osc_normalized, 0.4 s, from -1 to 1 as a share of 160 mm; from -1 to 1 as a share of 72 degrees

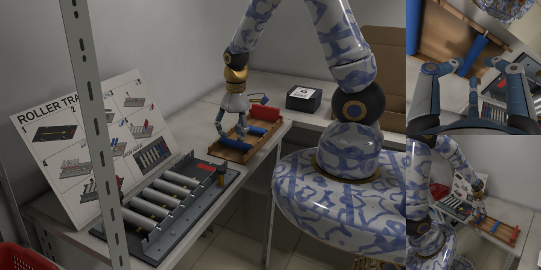R 374 -163 65, -1 0 -100, 25 97 0, 43, tips 0 -29 146, 25 15 146, -26 15 147. Base. Camera 186 778 562, 26 -85 -46, -96 -29 -2

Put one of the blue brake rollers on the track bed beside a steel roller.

[-0.008, -0.005, -0.178, 0.000, 0.000, 0.000, 0.39, 0.000, 0.000, 0.000, 0.000, 0.000, 0.000, 0.000, 0.000, 0.000, 0.000, 0.000, 0.000]
